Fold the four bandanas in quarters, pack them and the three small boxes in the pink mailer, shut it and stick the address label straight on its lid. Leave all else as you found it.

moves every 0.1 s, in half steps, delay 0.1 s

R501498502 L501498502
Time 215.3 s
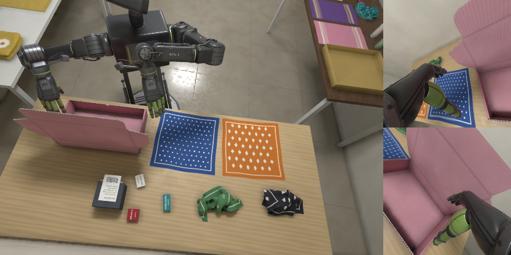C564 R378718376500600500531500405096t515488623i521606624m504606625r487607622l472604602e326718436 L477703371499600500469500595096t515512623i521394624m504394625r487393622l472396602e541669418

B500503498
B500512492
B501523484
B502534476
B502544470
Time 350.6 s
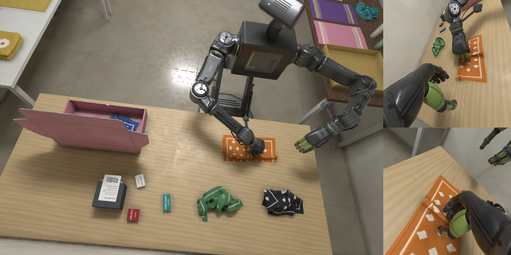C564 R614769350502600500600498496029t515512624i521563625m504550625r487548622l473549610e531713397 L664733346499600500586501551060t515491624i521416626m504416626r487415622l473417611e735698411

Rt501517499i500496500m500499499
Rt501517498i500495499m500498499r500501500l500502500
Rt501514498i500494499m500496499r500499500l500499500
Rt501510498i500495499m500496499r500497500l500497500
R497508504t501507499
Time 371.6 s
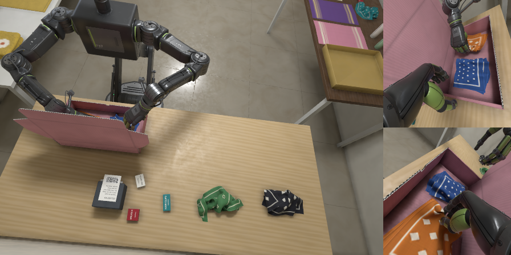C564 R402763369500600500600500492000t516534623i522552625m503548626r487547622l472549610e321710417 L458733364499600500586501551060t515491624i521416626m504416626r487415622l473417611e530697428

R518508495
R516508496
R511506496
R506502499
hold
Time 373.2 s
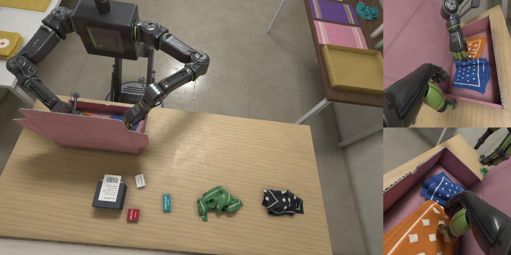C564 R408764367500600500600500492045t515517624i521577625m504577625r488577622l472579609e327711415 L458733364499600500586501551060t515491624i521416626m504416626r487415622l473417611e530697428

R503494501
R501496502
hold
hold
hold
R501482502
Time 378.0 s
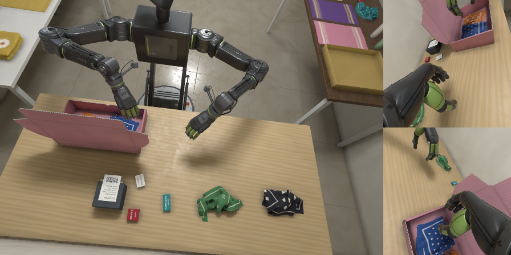C564 R459723375500600500559500420045t515516624i521577625m504577626r487577621l472579609e376680429 L534733358499600500585501552060t515491624i521416626m504416626r487415622l473417611e605697423

B501514500
B500506500
B501506500
B504514500
B506523500
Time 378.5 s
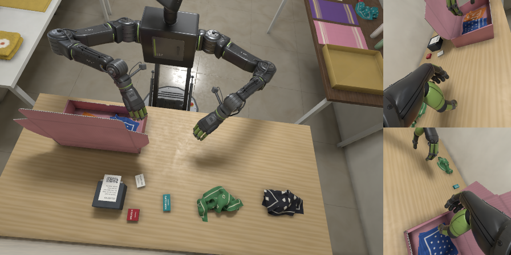C564 R463723374500600500559499420045t515516624i521577625m504577626r487577621l472579609e380680428 L539733357500600500585501552060t515491624i521416626m504416626r487415622l473417611e610697422

B508533500
B510541500
B512547500
B514552500
B515557500
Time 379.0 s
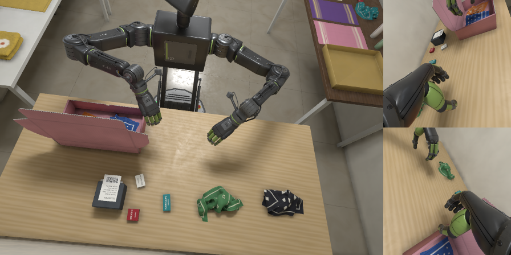C564 R486723367500600500559500420045t515516624i521577625m504577626r487577621l472579609e405680420 L561733350499600500585501552060t515491624i521416626m504416626r487415622l473417611e634697414

B516560500
B516562500
B516561500
B516561499
B515558499
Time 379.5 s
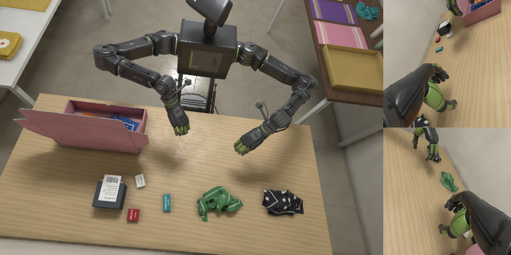C564 R518723355500600500559500420045t515516624i521577625m504577626r487577621l472579609e438680408 L594733338499600500585501552060t515491624i521416626m504416626r487415622l473417611e667697403

B514556500
B513550500
B511544500
B509537500
B508530500
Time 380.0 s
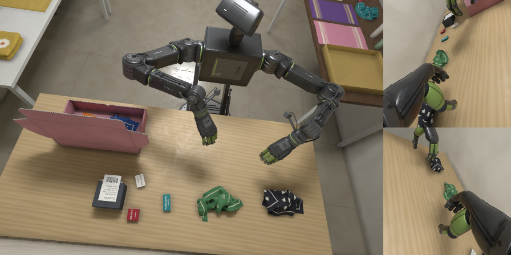C564 R546723346500600500559500420045t515516624i521577625m504577626r487577621l472579609e463680400 L621733329499600500585501552060t515491624i521416626m504416626r487415622l473417611e693697394

B506521500
B503511500
hold
hold
hold
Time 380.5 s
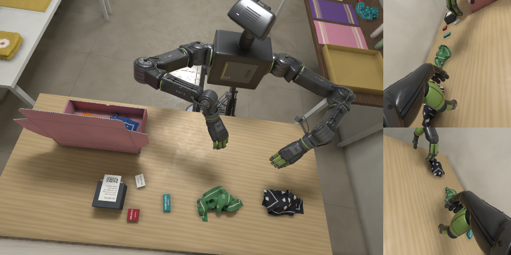C564 R553723344500600500559500419045t515516624i521577625m504577626r487577621l472579609e469680398 L628733326499600500586501552060t515491624i521416626m504416626r487415622l473417611e699697392

hold
hold
hold
hold
hold
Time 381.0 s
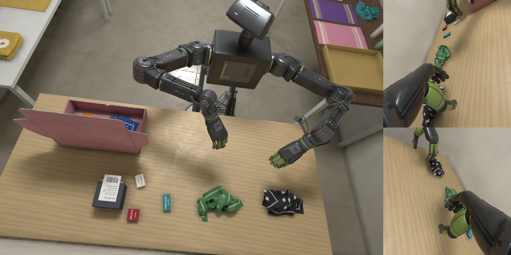C564 R553723344500600500559500419045t515516624i521577625m504577626r487577621l472579609e469680398 L628733326499600500586501552060t515491624i521416626m504416626r487415622l473417611e699697392

R495500498500504500500t500496501i500504501m500504500r500504500l500504500 L492498498500494500500t500497501i500502500m500502500r500503499l500496498
R491504491500510500500i500505501m500505500r500505500 L487500489500486500500t501494500i500501499l500499498
R487508484500516500500t500496500i500504500l500504500 L481500483500478500500t500497500i500502499l499497498
R482510480500518500500l500502500 L477502479499474498500t500494500i500501500m500502500l499500499
R482512476500520500500 L475504475499472498500t500501500m500500499
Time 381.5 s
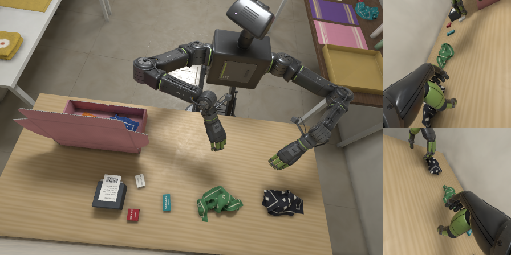C564 R551724342500600500553500415054t515513625i521581626m504581626r487581621l472583609e470680398 L626733324499600500580501560054t515487624i521418625m504418626r487418621l473416610e697697390

R483512473500520500500 L475504475500472500500
R483512470500520500500 L475504475498472501500m500499500
R482514467498520501500 L474504473497470499500
R481516465498520501500 L476506472499472498500
R481516462500520500500 L477508471500472500500
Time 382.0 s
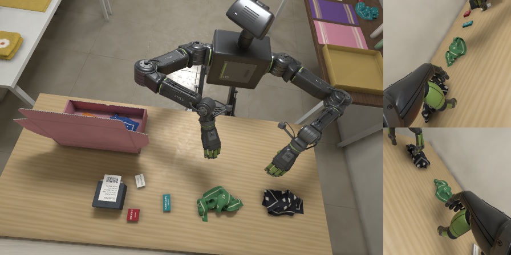C564 R547728333500600500537500407055t515512624i521582625m504582626r487582621l472584609e471681395 L619735316500600500561500579055t515488624i521418626m504418625r487418621l472416610e691695384

R482516460496520500500e510500490 L476508470496472500500
R482516460490520499500 L476508470492474502500e475492480
R482516455488520500500 L475508471490474503500
R482520451490522499500 L475510471488474502500
R482522443488522500500 L475516468488474502500
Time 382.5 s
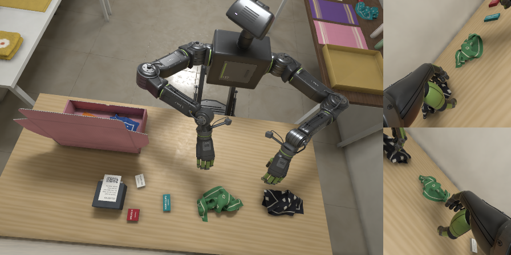C564 R541734319500600494516494401055t515512624i521582625m504582626r487582621l472584609e475684391 L612738306499600495536506593055t515488624i520418626m504418625r487418621l472416610e682694376

R482522439488522500500 L476516465489474504500
R481522437488520500500 L476514465490474503500
R481522437488520500500 L476514465490474503500
R486518450490516499500 L483512473490480503500
R492512465493510499500e519508485 L488508482494486501500
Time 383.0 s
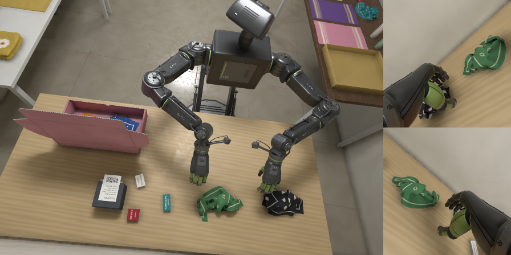C564 R536740302499599485496485401055t515512624i521582625m504582626r487582621l472584609e481689385 L605743296498599485512515598055t515488624i520418626m504418625r487418621l472416610e673698370

R496504484496506500500 L493502492496492500500
hold
hold
hold
hold
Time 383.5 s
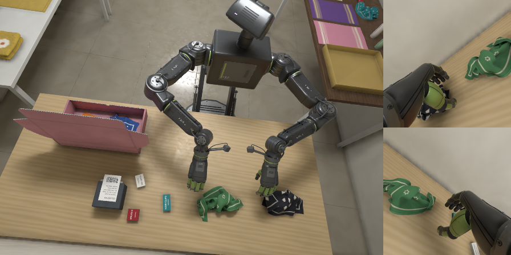C564 R536742298499599483492483402055t515512624i521582625m504582626r487582621l472584609e482689384 L604744294498598482507518598055t515488624i520418626m504418625r487418621l472416610e671698369

hold
R501498502 L501498502
R504498503
L501498502
hold
L501498502
hold
L494498497502500499500
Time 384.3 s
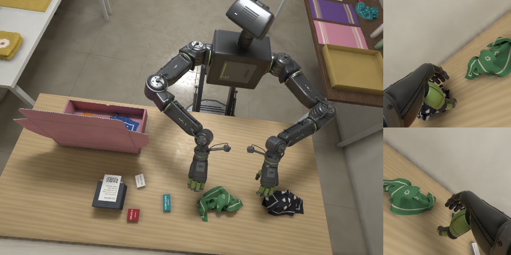C564 R536742298499599483492483402055t515512624i521582625m504582626r487582621l472584609e482689384 L604744294498598482507518598055t515488624i520418626m504418625r487418621l472416610e671698369

L484500488504500500500
L472504479506500499500
L463510470508500498500
L462516469509500500500
L466520471509500500500
